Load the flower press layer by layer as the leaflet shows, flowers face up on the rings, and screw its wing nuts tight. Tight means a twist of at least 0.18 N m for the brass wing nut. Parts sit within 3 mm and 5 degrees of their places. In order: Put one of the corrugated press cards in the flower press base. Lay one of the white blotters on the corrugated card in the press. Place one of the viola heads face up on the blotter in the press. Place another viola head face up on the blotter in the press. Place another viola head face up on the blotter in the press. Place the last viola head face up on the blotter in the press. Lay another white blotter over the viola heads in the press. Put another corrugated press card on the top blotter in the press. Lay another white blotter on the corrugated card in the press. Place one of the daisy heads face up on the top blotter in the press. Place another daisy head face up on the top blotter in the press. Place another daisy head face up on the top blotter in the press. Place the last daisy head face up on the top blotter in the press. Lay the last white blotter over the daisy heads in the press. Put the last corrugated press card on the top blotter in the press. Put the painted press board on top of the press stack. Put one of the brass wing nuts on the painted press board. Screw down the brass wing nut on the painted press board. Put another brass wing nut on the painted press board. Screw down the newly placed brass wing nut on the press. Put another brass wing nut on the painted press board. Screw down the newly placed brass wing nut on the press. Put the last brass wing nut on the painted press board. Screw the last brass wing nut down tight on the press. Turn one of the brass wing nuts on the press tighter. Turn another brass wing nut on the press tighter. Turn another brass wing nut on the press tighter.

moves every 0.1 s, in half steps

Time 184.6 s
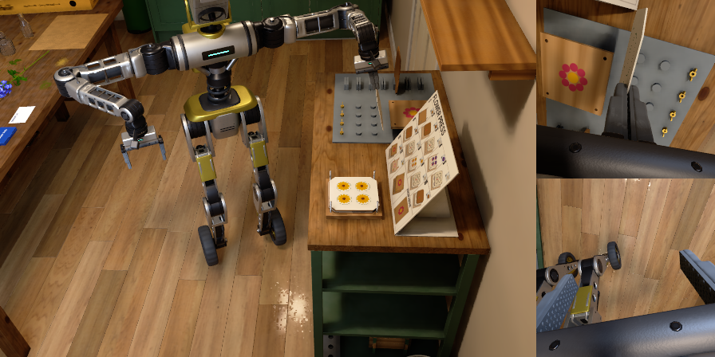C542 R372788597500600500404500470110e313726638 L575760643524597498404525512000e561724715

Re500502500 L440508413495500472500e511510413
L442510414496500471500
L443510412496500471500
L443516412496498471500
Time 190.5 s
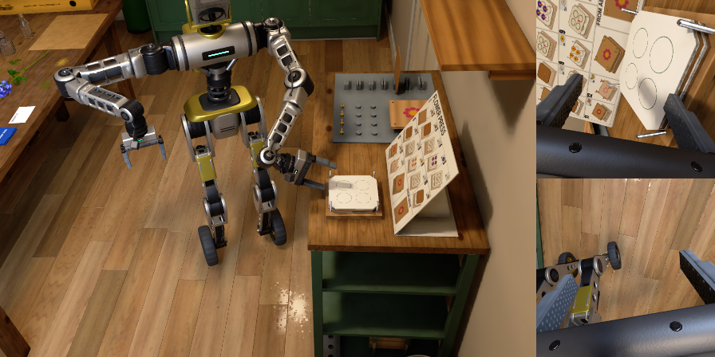C542 R372788597500600500404500470110e313726638 L528787565592539491461592504073e508738628

L513438540501500514464
L531456568505500522500
L547472587505500528500
Re499500502 L552486594503500531500e611448573
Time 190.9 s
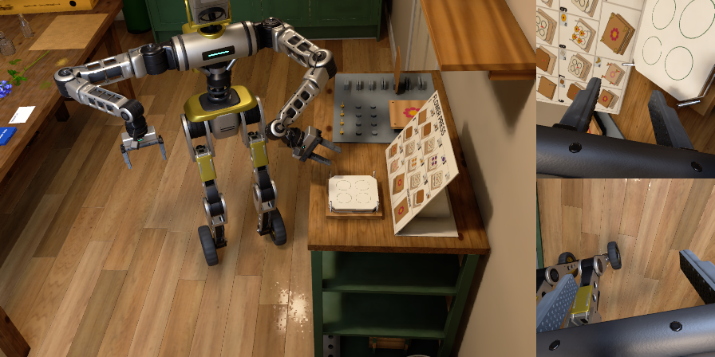C542 R372788597500600500405500470110e313726638 L534779578585552491449586506052e529727636

L553494598503500534500e602452584
L554498601506498534500e596470597
L554498601506498534500e590480613
L553498598506500534500
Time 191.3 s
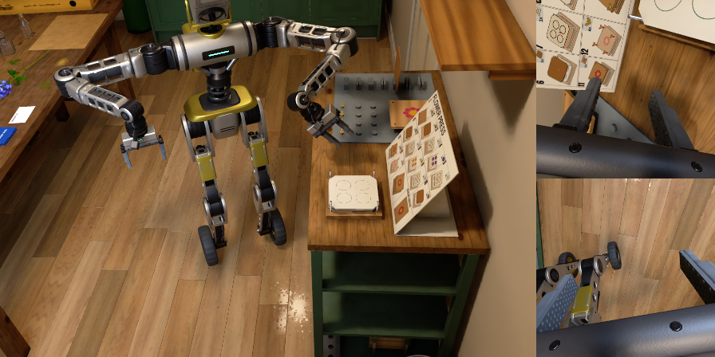C542 R372788597500600500404500470110e313726638 L546778602568573492427568508052e550719657

L552498599506500534500
L552494599506500534500
L551496598506500534500
L550496595504500532500
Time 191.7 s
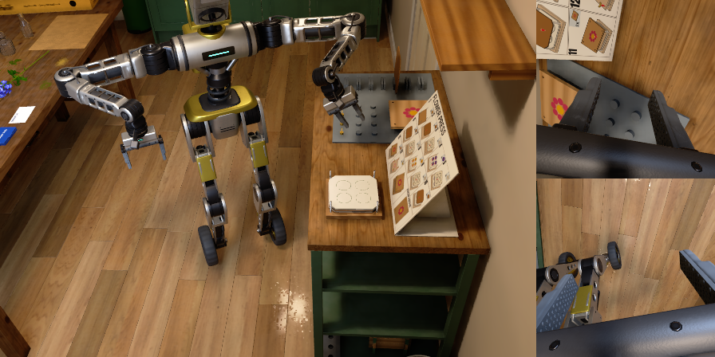C542 R372788597500600500404500470110e313726638 L557777623547588495413547511052e561720687

L552494596504500532500
L551492598504500532500
L551494598504500532500
L551494598504500529500
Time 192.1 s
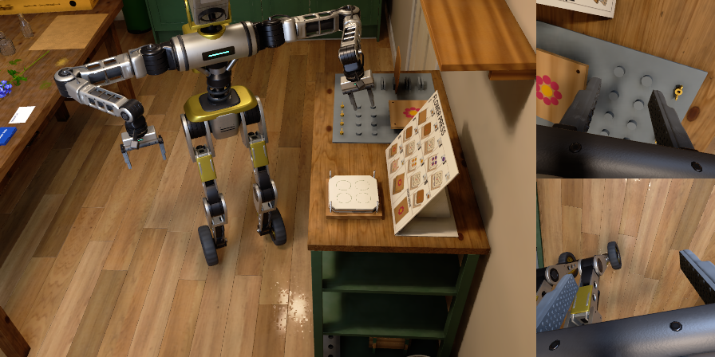C542 R372788597500600500404500470110e313726638 L568776644524597497404525512052e561725715

L551492598505500528500
L551492598505500525500
L552492596505502522500
L552492596503502521500
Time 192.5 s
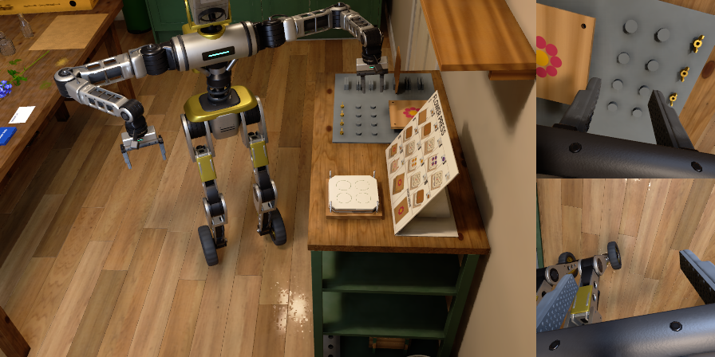C542 R372788597500600500404500470110e313726638 L579774666506600499401506514052e554730732

L555490596504500517500
L556490598504500511500e476514537
L555492596502500507500e478510532
L555492596502500504500e478492532
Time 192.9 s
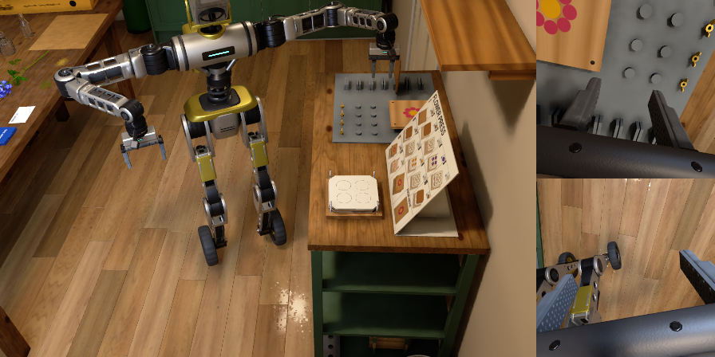C542 R372788597500600500404500470110e313726638 L591772687497600500401497514052e549733741

L558492596e478476532
L558490596e485470524
L558488596e490482515
L559488594
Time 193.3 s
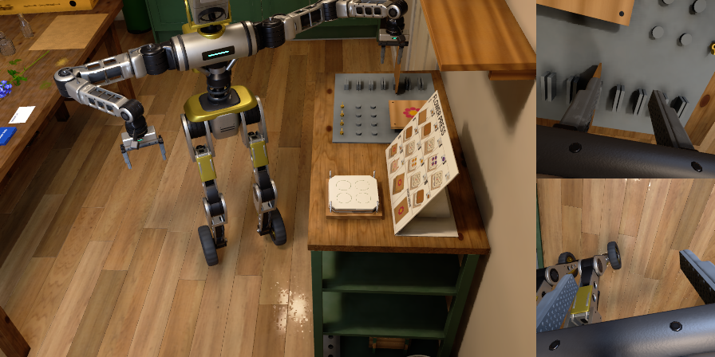C542 R372788597500600500404500470110e313726638 L603770708496600500401496514052e545728746

L560492596
L559492594
L551492582
L539494565
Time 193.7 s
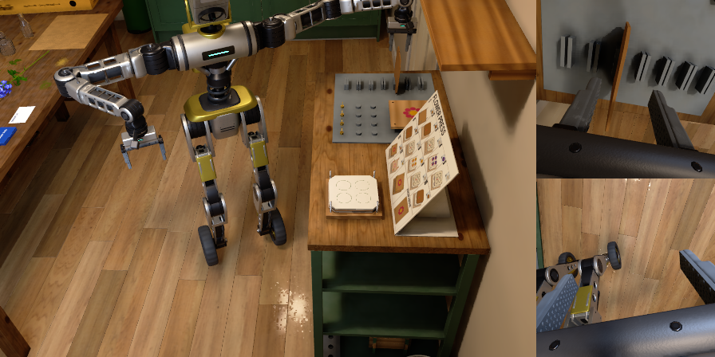C542 R372788597500600500404500470110e313726638 L614768727496600500401496514052e547726745

L524496536
L511500512
L503500500
hold
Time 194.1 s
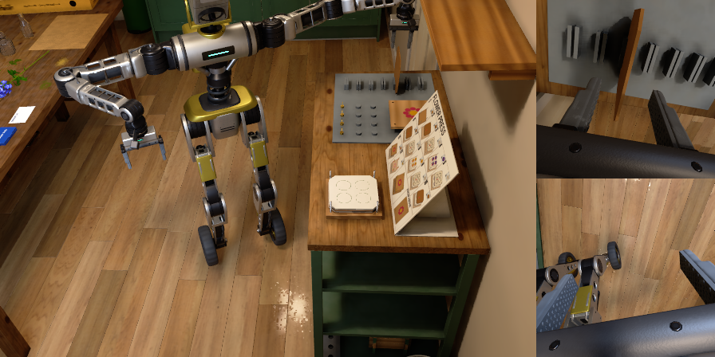C542 R372788597500600500404500470110e313726638 L616768730497600500401497514052e548725743

hold
hold
L500520500500500500468
L498540499
L498546499
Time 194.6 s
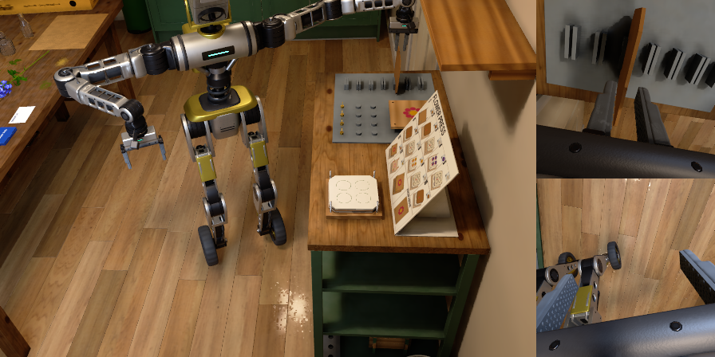C542 R372788597500600500404500470110e313726638 L616772730497600501401497513020e547726744

L498540499
L499524502
hold
L500500500
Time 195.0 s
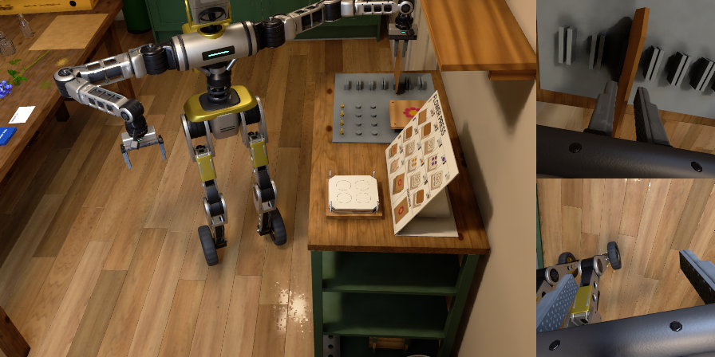C542 R372788597500600500404500470110e313726638 L616777730497600501401497514020e547727744

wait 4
L500498500
hold
hold
hold
L500500500500500500480
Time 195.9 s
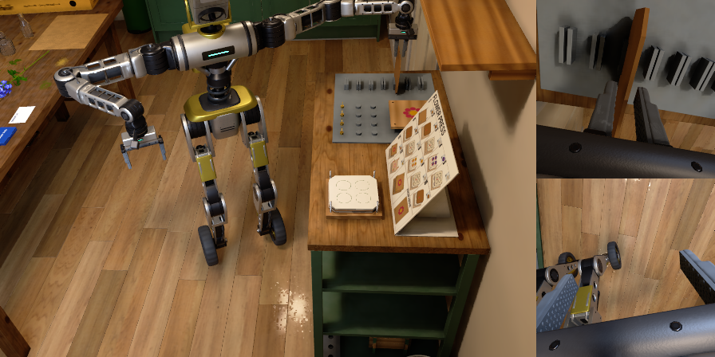C542 R372788597500600500404500470110e313726638 L616777730497600501401497514020e547727744

hold
hold
hold
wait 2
L500468500
